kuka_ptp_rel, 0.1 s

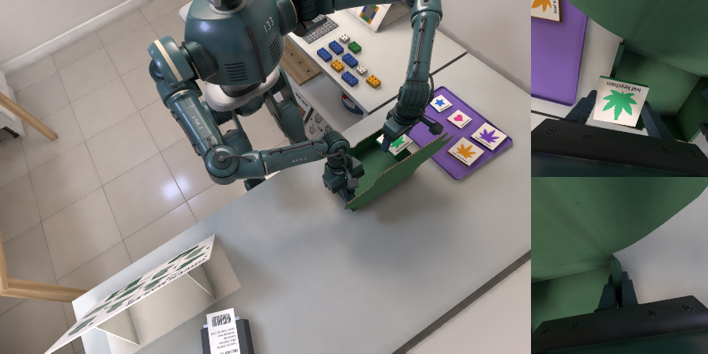R joints 77 5 -95 79 53 -77 80, 537 43 852, 43 -1 -90, -1 -100 0, 9. L joints 105 47 -117 96 99 -74 51, 483 249 916, 0 1 -100, 9 -100 -1, 75. Torso joints 380. Base. Camera 777 -252 1765, -44 12 -89, 51 85 -14

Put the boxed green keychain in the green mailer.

R: GRIP(4.3)
L: PTP_REL {A1 -0.78, A2 -2.06, A3 -1.34, A4 -0.34, A5 -0.20, A6 2.39, A7 0.23}
L: GRIP(65.2)
